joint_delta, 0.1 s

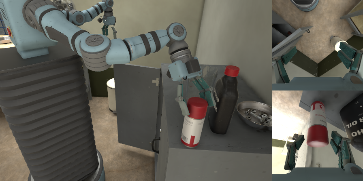R joints 14 75 75 34 -95 80, 284 -721 1046, -11 -60 -79, 98 -18 0, 82. L joints 69 0 46 0 -115 0, 552 212 1028, 0 0 -100, 0 100 0, 120. Torso joints 398. Camera -144 -958 1368, 54 67 -51, 78 -63 0

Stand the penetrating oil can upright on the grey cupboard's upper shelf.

R483491509481508516500
